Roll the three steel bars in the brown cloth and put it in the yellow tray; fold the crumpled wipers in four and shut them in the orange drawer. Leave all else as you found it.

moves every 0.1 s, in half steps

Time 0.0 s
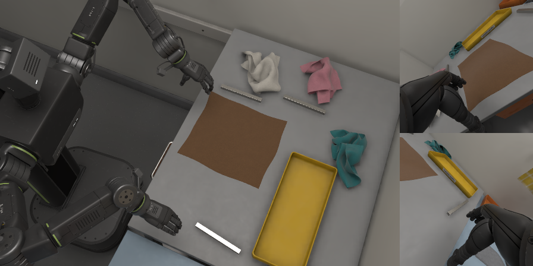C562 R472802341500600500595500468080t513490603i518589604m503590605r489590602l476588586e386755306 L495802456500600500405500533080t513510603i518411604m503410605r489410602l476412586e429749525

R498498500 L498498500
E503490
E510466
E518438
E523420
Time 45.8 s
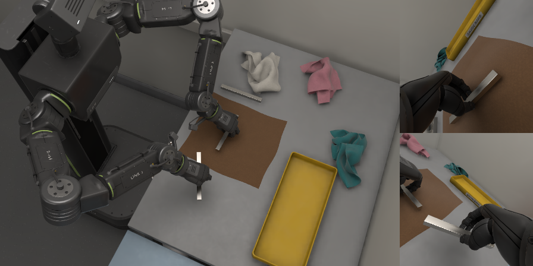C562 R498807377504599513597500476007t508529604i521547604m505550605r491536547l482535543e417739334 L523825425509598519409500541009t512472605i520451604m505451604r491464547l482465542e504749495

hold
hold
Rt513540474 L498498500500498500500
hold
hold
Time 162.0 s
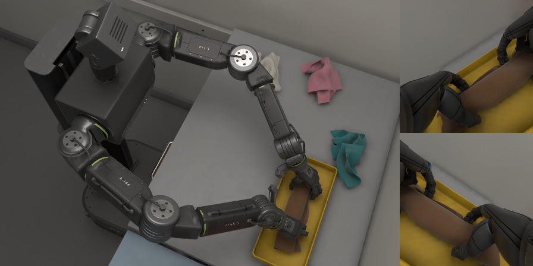C562 R569826342509598519591500459058t513504605i520574605m505575605r491534555l482533550e473761329 L582825370492598481409500541057t512496605i520426606m505426605r492466555l482467549e532765455

Rt500501500
Rm500500501
hold
Rm500499501
Rm500498500 Lm499500499
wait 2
R496494501m499498500 L496494501m500500501
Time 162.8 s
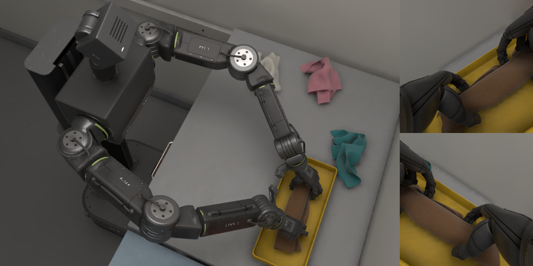C562 R569825342509598519591500459057t513505605i520574605m506575605r491534555l482533550e473761329 L582826370492598481409500541057t512495605i520426606m505426605r492466556l482467550e532765455

R496488501 L496486501
R496476501e500486502 L494476501
R495468503m500499500 L495466503m501501500e502480500
R495460503m501500500 L493462504e501478504
R495456503 L495458503e500476500
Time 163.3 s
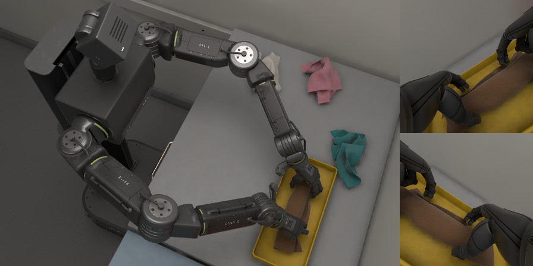C562 R569821342509598519591500459056t513505605i520574605m505573605r491534555l482533550e472757328 L581821370492598481409500541056t512495605i520426606m506426605r492466556l482467550e532762455

R494458501 L495458503
R494458501 L495460503
R494464501 L495464503
R495472503 L497472503
R497482503 L497482503
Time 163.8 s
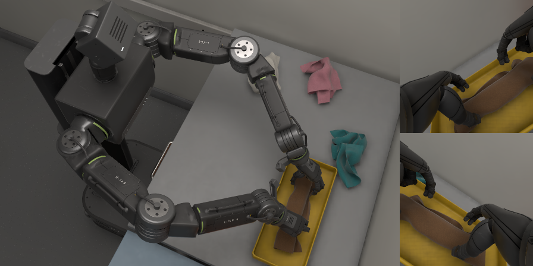C562 R568814342509598519591500459056t513505605i520574605m506573605r491534555l482533550e471753327 L581814370492598481409500541056t512495605i520426606m506426605r492466556l482467550e532758457

hold
hold
hold
R488496503498500500500t500502500i500497500m500497500 L501496514502500498500t500498500i500502500m500503500
R476492503t500508500i500492500m500492500 L506494529t500492500i500508500m500508500
R458488503494498501500t500511500i500488500m500489500 L516490552503502495500t500489500i500511500m500512500
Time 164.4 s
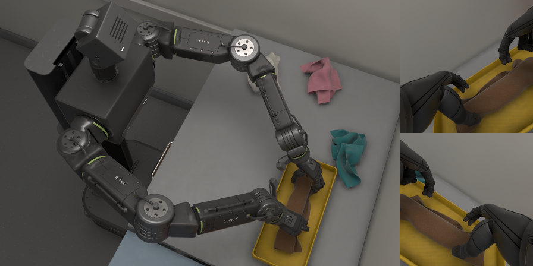C562 R568813342508598519591500459054t513506605i520573605m506572605r491534555l482533550e470752326 L581813371492598481409500541054t512494605i520427606m506428605r492466556l482467550e532757458

R443482502492498502500t500502500i500499500m500499500 L524486571505502493500t500499500i500501500m500501500
R435478504491496504500t500509499i499496500m500495499r500500499l500500499 L529482586506504490500t501493499i500503499m500504499r500500499e508482564
R429478503491496504500t500502500i500497500m500497500r500500501l500500501 L530482592506504490500t501500500i500503500m500503500r499500500
R429478503491496504500t500504500 L531482594506504490500t500496500r499500500
R427478502491496504500t500505499i500497499m500497499r500500501l500501500e455470473 L531482594506502490500t500497500i500501500m500501500r500500501
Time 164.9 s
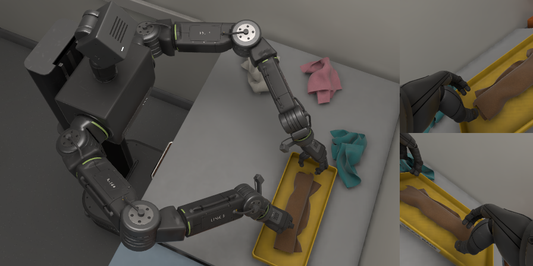C562 R556810342507599513592499461034t513516605i520563606m506562605r491534556l482532550e462747320 L587810387498599485410504543036t513486604i520436605m506438605r491466555l482467550e534754471

R429478501493494506500t501515497i499493499m500493498r500500498l500500498e454468475 L531482594506502490500t501486498i500506499m499505498r500500498l500500499
R427478502491494506500t499500500i500499500m499500500r500500499l500500499e456474477 L533482593506502490500t500499500i500501500m500501500r501500500l501500500
R427478504491494506500t499496501i500501501m500502501e456476479 L533484593506504490500t500492498i500506499m500505499r500500499l500500499
R427478504491496504500r500500501l500500501 L533484593506504490500t499505501i500499501m500498501r500500501l500500501
R429480503491496504500 L531482594506502490500i500499500
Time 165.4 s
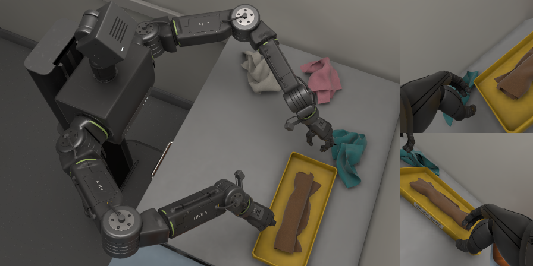C562 R542806343504600507593499464031t512518604i520561606m505561605r491533555l482533549e452742315 L594807405504599488411509545024t513478603i520441605m505441604r492466555l482467549e533752485

R429480501491496506500 L531482594506502490500
R429478501491496506500 L531482594506502489500e488494556
R429480501491496506500 L530484590506504490500
R439482501493496504500 L525486576506502490500
R451486503495496503500 L519488559505502493500
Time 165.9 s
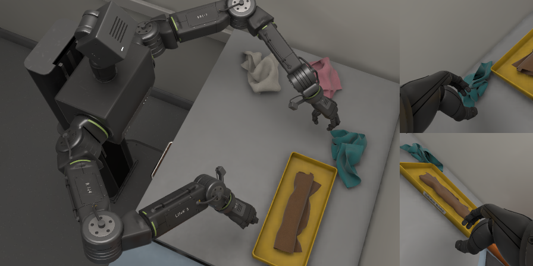C562 R528802343501600501594499467032t512517605i520561606m505562605r491533555l482533550e443739311 L601804423510599492413513547031t512483605i520439605m505439605r491466556l482467550e531752497

L512492536
L506496519
R494498499
hold
hold
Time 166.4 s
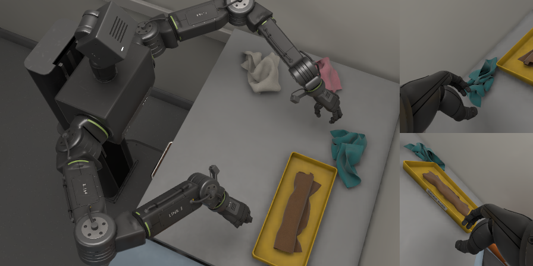C562 R525801343500600500595500468032t512517605i520561606m505562605r491533555l482533550e440739310 L603803427512599493413514548031t512483605i520439605m505439605r491466556l482467550e530752499

hold
L504506499500500502500t500499500i500501500m500501500
L514516499503498503500
L528530498504498507500
L540540495506496509500
L548548496506496509500
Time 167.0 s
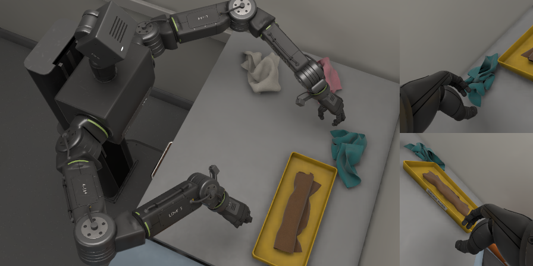C562 R525801343500600500595500468032t512517605i520561606m505562605r491533555l482533550e440739310 L606807427509599495413510547030t512482605i520440605m505439605r491466556l482467550e531754495

L550552495506496511500
L552554495506496511500
L550554495506496511500
L540550495
L526544498503498505500
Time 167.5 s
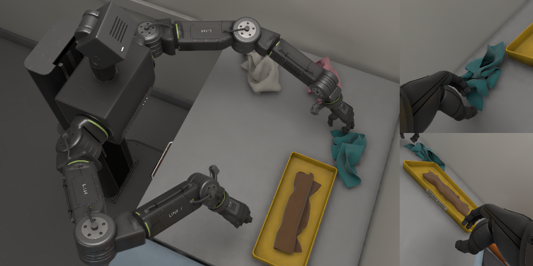C562 R525801343500600500595500468032t512517605i520561606m505562605r491533555l482533550e440739310 L617819426501600499411501546029t512482605i520440605m505439605r491466556l482467550e534762479

L513538501
L504532501
L500528502
L498524500
L498520500
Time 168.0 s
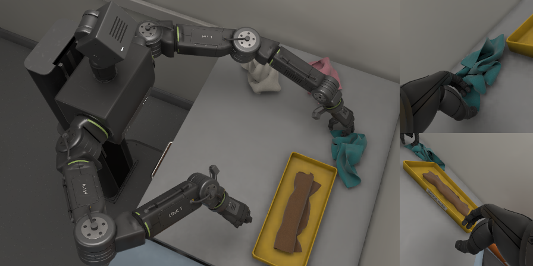C562 R525801343500600500595500468032t512517605i520561606m505562605r491533555l482533550e440739310 L619825426500600500411500545029t512482605i520440605m505439605r491466556l482467550e534767474

L496518501
L496512501
L496508501
hold
hold
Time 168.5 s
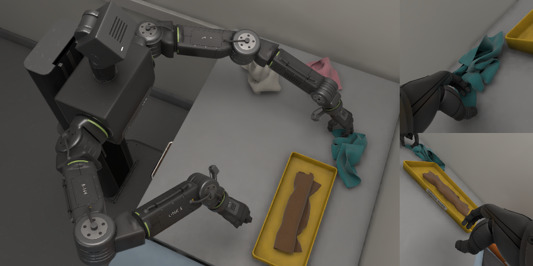C562 R525801343500600500595500468032t512517605i520561606m505562605r491533555l482533550e440739310 L619827426500600500411500545029t512482605i520440605m505440605r491466556l482467550e534769473

hold
L498502500t500497500i500502500m500502500
Lt500495500i500504500m500504500
L500502500t500495500m500504500
L500502500t500495500i500504500m500504500
L500502498t500495500i500504500m500504500
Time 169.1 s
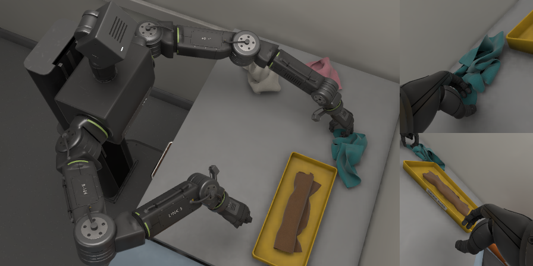C562 R525801343500600500595500468032t512517605i520561606m505562605r491533555l482533550e440739310 L619827425500600500411500545021t513477605i520443605m505444605r491466556l482467550e534769472

L500502498t500495500m500504501
Lt500495499i500504500m500504500
L498502500t500495499i500504500m500505500
Lt500495500i500504500m500505500
Li500504500m500504500
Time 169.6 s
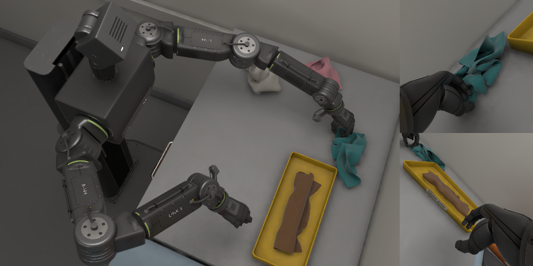C562 R525801343500600500595500468032t512517605i520561606m505562605r491533555l482533550e440739310 L620827425500600500411500545008t512470604i520449605m505450605r491466556l482467550e534770470

Lt500497500i500504500m500505500
Lt500495500i500504500m500505500
Lt500495500i500505500
Li500504500m500505500
Lt500494500i500505500m500505500
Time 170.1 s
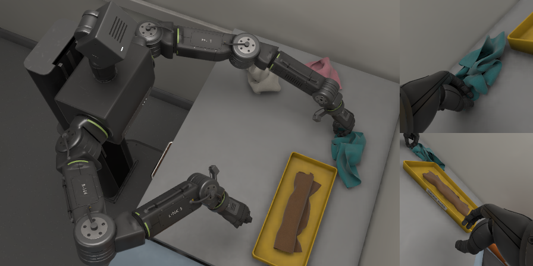C562 R525801343500600500595500468032t512517605i520561606m505562605r491533555l482533550e440739310 L620827425500600500411500545000t512467605i520455605m505455606r491466556l482467550e534770470

Lt500492499i500505500m500504500
Lt500494499i500505499m500500499
Lt500493498i499503499m500503498
Lt502480494i498505498m499509496r500500499l501500499
Lt503470487i497508496m499514493r500500497l501500498
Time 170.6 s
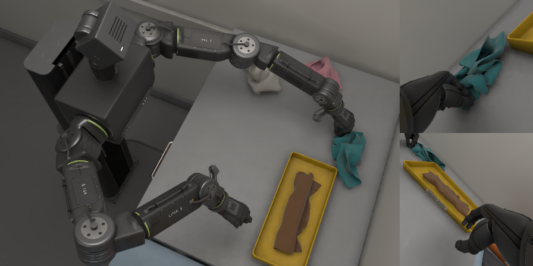C562 R525801343500600500595500468032t512517605i520561606m505562605r491533555l482533550e440739310 L620827425500600500411500545000t512466606i519461604m505456606r491466556l482467550e534770470

L496500501t505463481i496511494m498517490
L495496503l501500498
R498498502 L493490504r500500498l501500498
L491482504r500500498
L489476505t504468483i495510495m498516491r500500498l500500498
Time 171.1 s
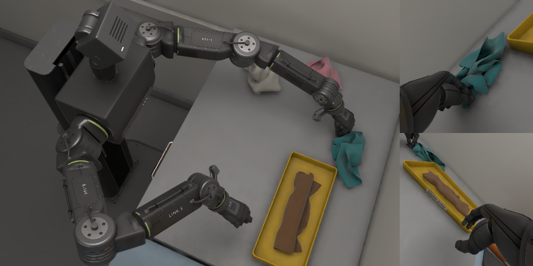C562 R525801343500600500595500468032t512517605i520561606m505562605r491533555l482533550e440739310 L620826425500600500411500545000t513461605i520461604m506457606r492466552l483467547e534769471

L487472507r500500498l500500498
L485470507r500500498e499470525
L482470510r500500498l500500498e502474528
L480470511r500499498l500499498e501472531
L478470511e499478533
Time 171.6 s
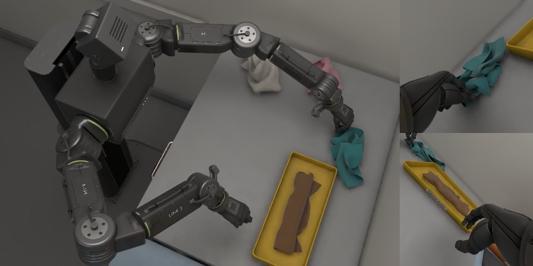C562 R525801343500600500595500468032t512517605i520561606m505562605r491533555l482533550e440738310 L617821426500600500411500545000t514457604i522461605m505458605r492466549l482467544e534764477

L482474510e497482525
L483480508r500499499l500499499e500486516
L489486505
hold
Lr500499499l500499500
